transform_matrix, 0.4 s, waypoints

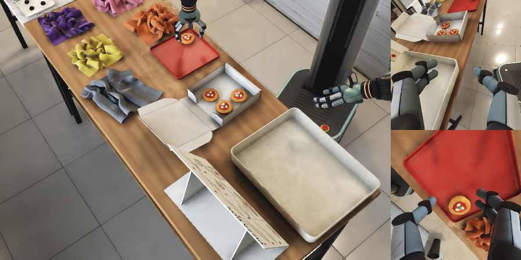R 482 -510 877, 0 0 -100, 66 -75 0, 76, tips 0 -47 146, 12 46 147, -12 46 147. L 559 118 955, 15 -79 -60, -96 4 -29, 69, tips 0 44 146, 12 -42 146, -12 -43 147. Base. Camera 1581 282 2133, -46 -33 -82, -55 83 -3
right matrix: 0.748 0.664 0.000 0.482 0.664 -0.748 -0.001 -0.510 -0.001 0.001 -1.000 0.877; gripper: 0.076; thumb: 0.000 -0.047 0.146; index: 0.012 0.046 0.147; middle: -0.012 0.046 0.147
left matrix: -0.253 -0.956 0.148 0.559 -0.614 0.041 -0.788 0.118 0.748 -0.290 -0.597 0.955; gripper: 0.069; thumb: 0.000 0.044 0.146; index: 0.012 -0.042 0.146; middle: -0.012 -0.043 0.147
base: 0.000 0.000 0.000

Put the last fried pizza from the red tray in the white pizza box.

right matrix: 0.720 0.694 -0.001 0.443 0.694 -0.720 0.001 -0.556 0.000 -0.001 -1.000 0.859; gripper: 0.077; index: 0.012 0.047 0.147
left matrix: -0.253 -0.956 0.148 0.559 -0.614 0.040 -0.788 0.118 0.748 -0.291 -0.597 0.955; gripper: 0.070; index: 0.012 -0.043 0.146
